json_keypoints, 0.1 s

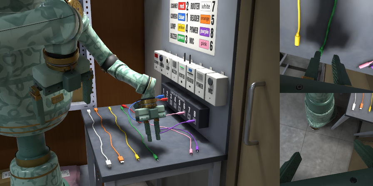R 358 -233 1165, -24 26 -93, 39 91 15, 110. L 403 228 886, 25 -25 -93, 71 71 0, 25. Base. Camera 766 -740 1394, -38 88 -30, 92 39 -2
{"right": {"points": [386.7, -264.1, 1276.8, 332.5, -291.6, 1154.6, 383.3, -173.6, 1174.7]}, "left": {"points": [372.7, 258.1, 998.2, 418.9, 244.0, 886.1, 387.2, 212.3, 886.0]}, "base": [0.0, 0.0, 0.000]}

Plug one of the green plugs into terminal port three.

{"right": {"points": [386.3, -263.6, 1277.0, 332.3, -291.1, 1154.7, 383.1, -173.2, 1174.8]}, "left": {"points": [388.7, 231.1, 986.8, 433.2, 212.7, 874.7, 398.7, 184.1, 874.6]}, "base": [0.1, 0.1, 0.000]}
